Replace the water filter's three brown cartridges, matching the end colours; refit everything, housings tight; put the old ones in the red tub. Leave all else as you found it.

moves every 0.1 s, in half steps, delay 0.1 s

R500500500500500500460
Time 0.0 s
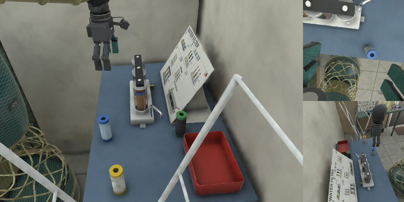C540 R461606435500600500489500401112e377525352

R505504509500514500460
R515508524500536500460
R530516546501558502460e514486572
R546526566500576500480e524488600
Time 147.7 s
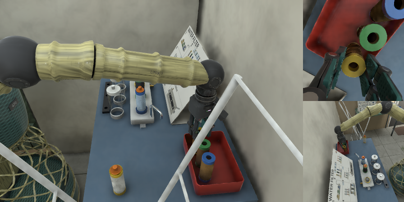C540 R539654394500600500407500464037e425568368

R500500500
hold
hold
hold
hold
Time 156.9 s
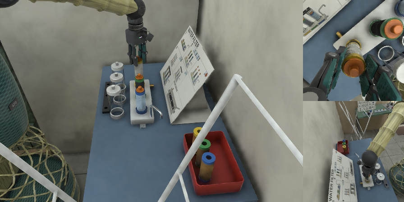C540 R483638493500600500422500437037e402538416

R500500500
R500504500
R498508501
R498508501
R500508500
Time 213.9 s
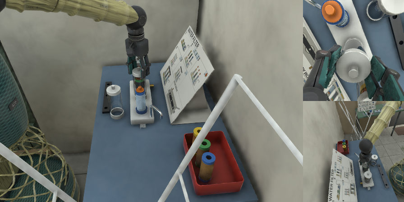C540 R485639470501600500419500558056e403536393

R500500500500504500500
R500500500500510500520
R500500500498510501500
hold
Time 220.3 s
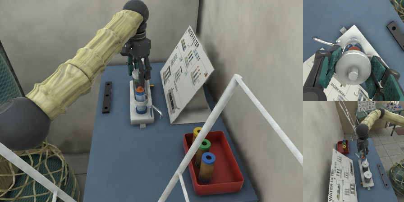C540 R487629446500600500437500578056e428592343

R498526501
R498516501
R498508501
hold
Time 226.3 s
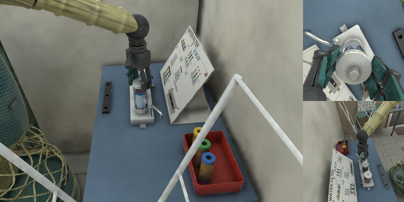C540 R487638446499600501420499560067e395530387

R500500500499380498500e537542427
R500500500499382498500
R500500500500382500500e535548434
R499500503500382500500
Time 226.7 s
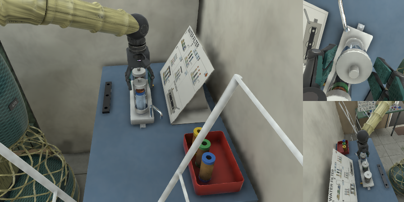C540 R487638446500600500403500474070e402538372

R500500500502382499500e533550445
R500500500502384499500e530552448
R500500500500386500500e528552455
R500502500500388500500
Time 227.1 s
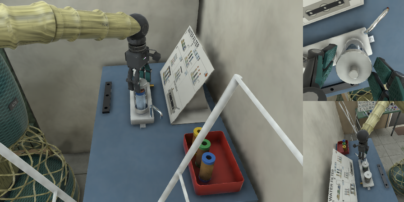C540 R487638446500600501459501409070e409548359

R501500502500388500500e524546468
R500500500499390498500e524548468
R500500500499392498500
R498500501500392500500e520542478
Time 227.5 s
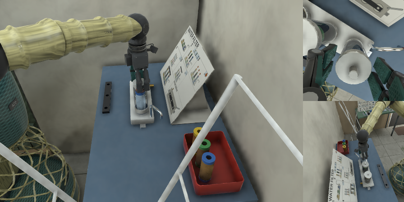C540 R487638446500600500541500409070e414559352

R499500503500392500500
R500502500500392500500e518544480
R500500500500392500500
R500500500500392500500e517542483
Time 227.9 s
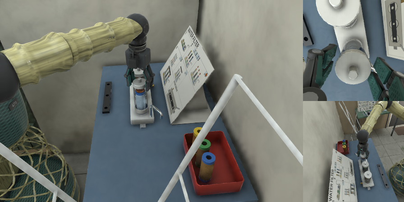C540 R487638446500600500595500468070e418568348

R500498500501392497500
R501502502502394499500e514538486
R499500503500396500500e515540490
R501500502499396498500
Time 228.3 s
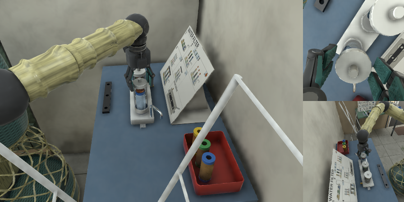C540 R487638446500600501589500546070e422576344

R500500500499398498500e510530492
R497500499500398500500
R500500500500396500500e511532494
R500500500499396498500
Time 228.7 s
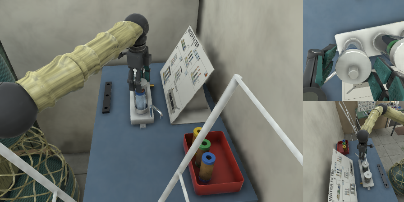C540 R487638446500600500531500595070e424583343

R501500502499398498500e511532496
R501500502500398500500
R500502500500412500500e508524497
R500500500500452500500
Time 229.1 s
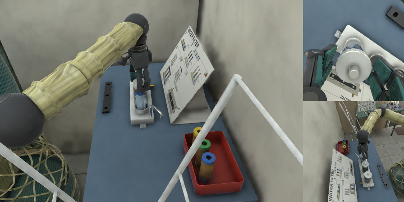C540 R487638446500600500455500589070e427589342

R498500501
hold
hold
R500498500500502500473
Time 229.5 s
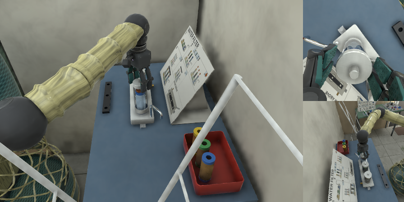C540 R487639446500600500437500578070e427591342

R500500500500510500500
R500500500500544500500e496488500
R500500500500582500500e494480500
R500500500500600500500e492476503
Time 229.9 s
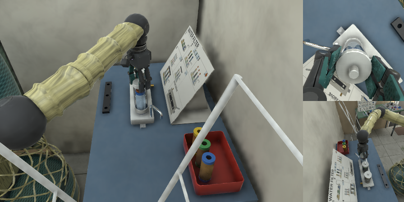C540 R487639446500600500449500586056e427590342

R500500500500604500500
R500500500501604502500e491474505
R500500500501604502500
R500500500501604502500e489470506
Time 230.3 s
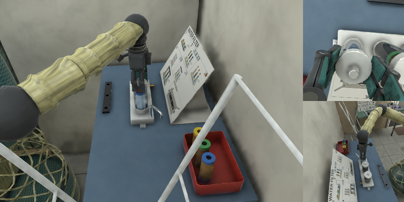C540 R487639446500600500523500597056e425584343

R501500502500604500500e490470508
R501500502498602501500
R501500502499604503500e486466509
R501500502499608503500e486468509
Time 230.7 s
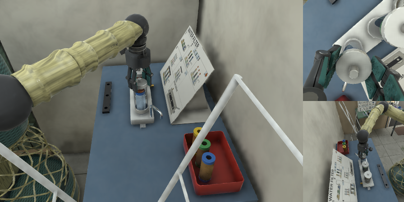C540 R487639446500600501585499553056e422577344

R501500502499608503500
R501500502499608503500e487464518
R501500502499608503500
R501500502501608504500e486462520
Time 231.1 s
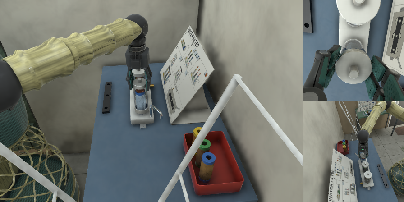C540 R487639446501600500597499475056e419569347

R501500502501608504500e484464521
R501500502501608504500e483462523
R501500502501608502500e482460526
R501500502501610502500
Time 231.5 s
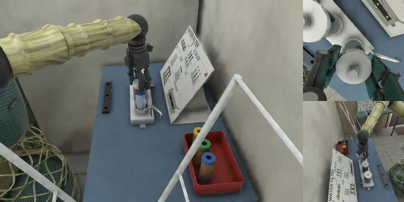C540 R487639446501600500548500412057e415560351

R501500502501612502500e478456532
R501500502501614502500
R503500501501614502500e475456537
R501500502500614500500e475456541
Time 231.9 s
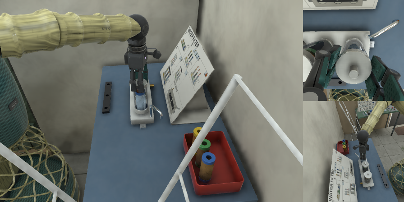C540 R487639446500600500467500406056e410550359

R500500500498616501500
R500500500498620501500e468450559
R500500500498620501500
R500500500499618503500e468456569
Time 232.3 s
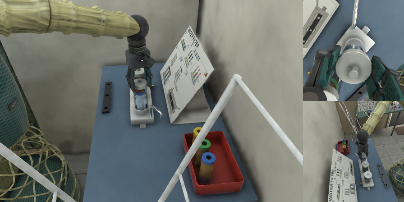C540 R487639446500600501406501466056e404540369

R500500500497618503500e468460574
R500500500497620503500e468464580
R500500500499616503500
R500500500499580503500e473476572
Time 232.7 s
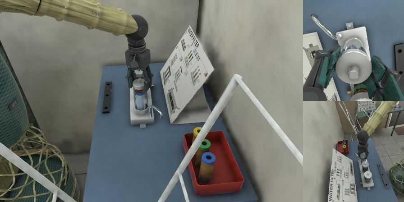C540 R487639446501600501415500552057e396531384

R500500500499530503513e484488544
R500500500500466500500
R498498501500412500500e524520444
R499500498500386500500
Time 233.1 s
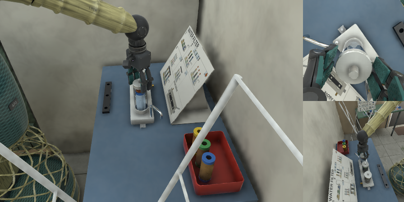C540 R487639446501600500430500571070e393528392

R502500499500382500500e537538420
R499500503500382500500
R500500500500382500500e537544427
R500500500502382499500
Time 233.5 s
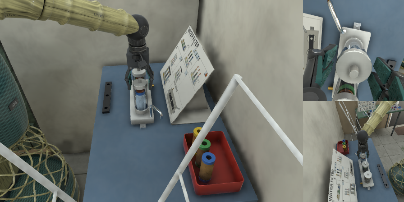C540 R487639446500600500400500492070e400535376

R500500500502382499500e532550437
R500500500499382498500
R500500500499386498500e529550453
R499500503500388500500
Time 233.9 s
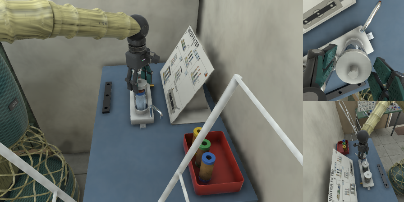C540 R487639446500600500444500417070e407545363

R500502500500388500500e528550460
R500500500500388500500
R500500500500390500500e524548468
R501500502500392500500
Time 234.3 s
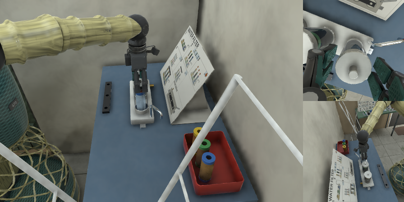C540 R487639446500600500525500403070e413556354

R501502502502392499500e521546475
R500500500502392499500e521546475
R500500500499392498500e518544479
R501500502499392498500
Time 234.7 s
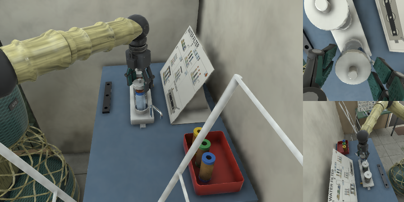C540 R487639446500600501588500452070e418566348

R499500503500394500500e516538486
R498500501500394500500
R499502498499394498500e514538486
R498500501499394498500
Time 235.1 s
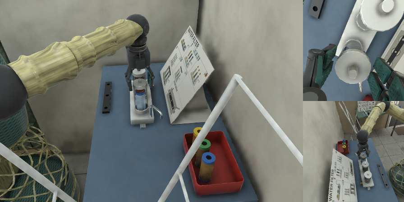C540 R487639446500600500595500531070e421574345

R501500502500396500500e514536491
R500500500500398500500
R500502500500398500500e512534491
R500500500500396500500
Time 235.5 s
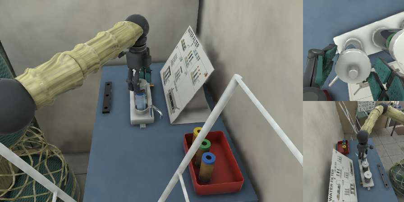C540 R487639446500600500545500589070e424581343

R501500502500396500500e511532494
R501498502501398497500
R500502500501398497500e509530495
R498500501500424500500
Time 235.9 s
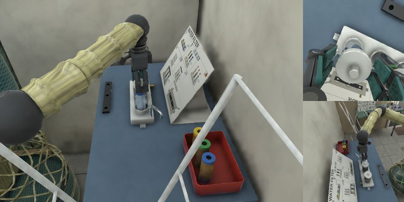C540 R487639446500600500470500595070e426587342

R498500501498466501500
R501500502500492500500
hold
R500500500500500500473
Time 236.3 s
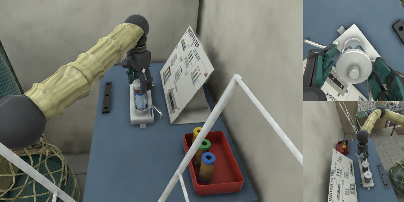C540 R487639446500600500439500579070e427590342

R500500500500502500500
hold
R500500500500530500500e498494501
R500500500500572500500e494482502
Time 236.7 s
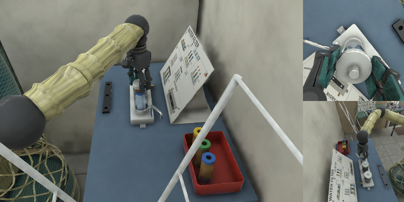C540 R487639446500600501439500580056e427590342

R500500500500598500500e492476503
R500500500499604503500
R500500500501606502500e491472505
R498500501500606500500
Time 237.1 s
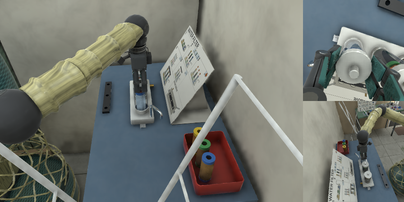C540 R487639446500600500500500600056e425585342

R500500500500606500500e490470508
R499500503501606502500
R501500502501606502500e489470510
R501500502499606503500e489470510
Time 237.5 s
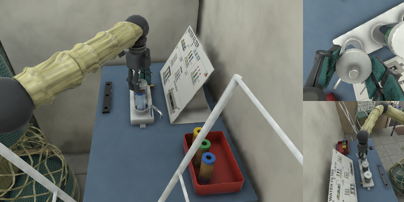C540 R487639446500600501572499570056e422578344

R501500502499606503500
R501500502499604503500e487462518
R501500502499604503500e489468517
R501500502499606503500
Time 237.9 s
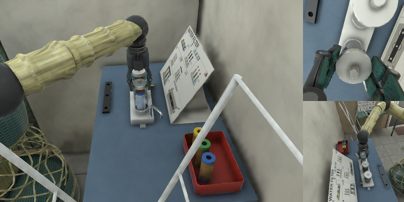C540 R487639446501600501600499498056e419571346

R501500502500606504500e485462523
R501500504501608504500e487464522
R501500502501610504500e485462523
R501500502501610502500
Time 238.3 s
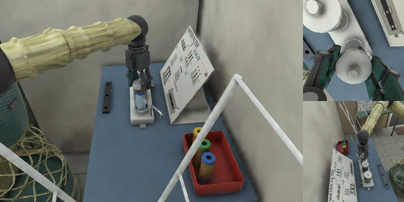C540 R487640446501600500568499427056e416562350

R501500502501610502500e478460527
R503500501501612502500
R503500501501612502500e476456534
R503500501500610500500e476456534
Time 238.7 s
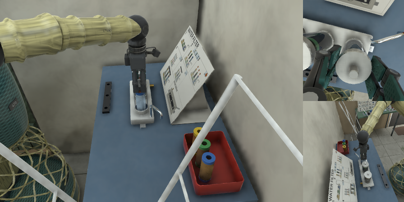C540 R487640446500600500491500400056e411552357

R503500501500610500500
R500500500500612500500e471452549
R500500500498612501500
R500500500498610501500e468456559
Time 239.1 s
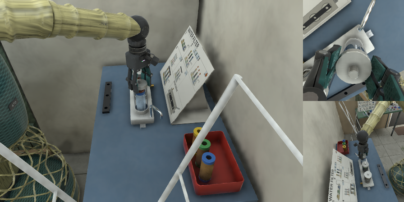C540 R487640446500600501420500440056e406543366

R500500500496610501500
R500500500497610503500e470462569
R500500500497608503500
R500500500499596503500
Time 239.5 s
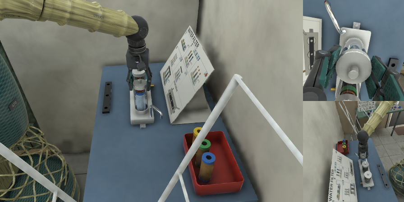C540 R487640446501600501402501519056e399533379

R500500500499582503500e462468599
R500500500499564503500e458470612
R500500500499550503500e464480605
R500500500498538501500
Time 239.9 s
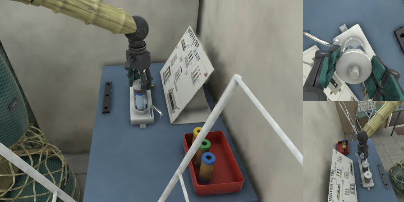C540 R487640446500600501431500572057e391526399

R500500500498530501500
R499500498498522501500
R500500500498514501500
R500500500500498500500
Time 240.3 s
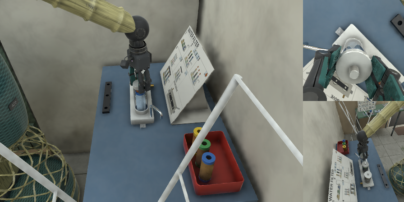C540 R487640446500600501448499585057e388525409

hold
hold
hold
hold
R501500502500504500500
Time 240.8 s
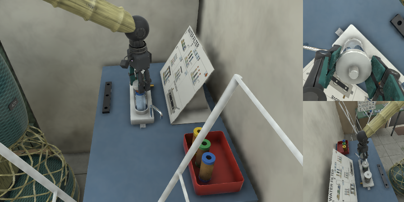C540 R487640446500600500448500586056e388525409

R501500502499510498520
R501500502499510498500
hold
R500500500500502500500
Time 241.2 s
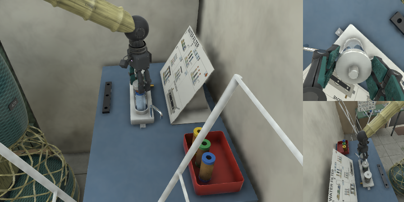C540 R487640446500600500452500588070e387525411

R499496498500500500500
R499482498500492500500
R498464501500482500500
R497444503500474500500e487486471
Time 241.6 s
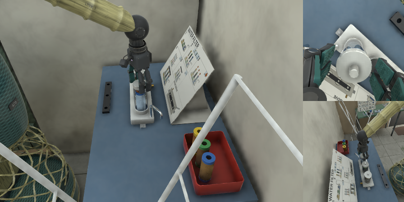C540 R487638446500600500450500587076e387524410

R492436507500470500480e482484468
R469448524500468500500e473480478
R442470545500466500500
R426488559500466500500
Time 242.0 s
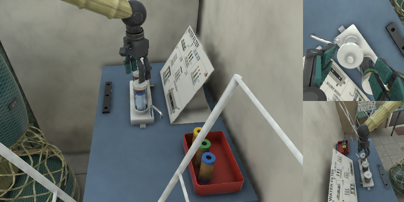C540 R484626448500600500433500574065e382521405

R420500566500468500500e462480506
R417510565500468500500e467484504
R417518565501466502500e472486506
R419530564501466502500e482492509
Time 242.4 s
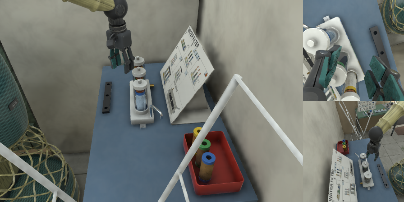C540 R467626462501600500417501555056e374516406

R424544560501466502500e493498511
R436562551500468500500e507506512
R448576543502468499500e521512516
R459590534503466501500e536520517
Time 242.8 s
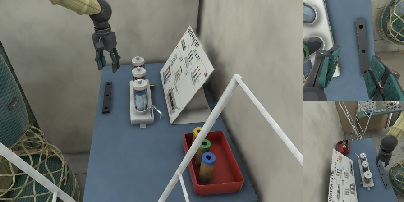C540 R451635475501600500405501533056e371515409

R470598524501466502500e547528517
R480600516501468502500e553534517
R486592509500468500500e552536515
R493572505502472499500
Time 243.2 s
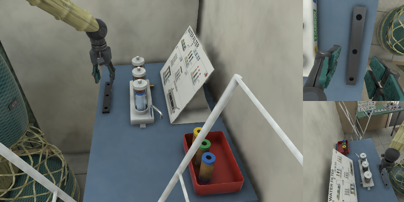C540 R444656481500600500400500508056e380521414

R496548501502478499500
R499524498
hold
R500498500500500500500
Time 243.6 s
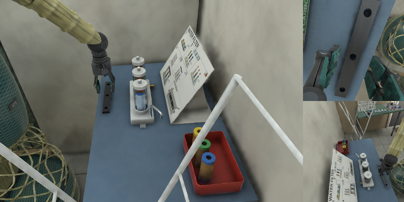C540 R443668481500600501400500492056e388526415

hold
R500502500
R499520503
R499540503
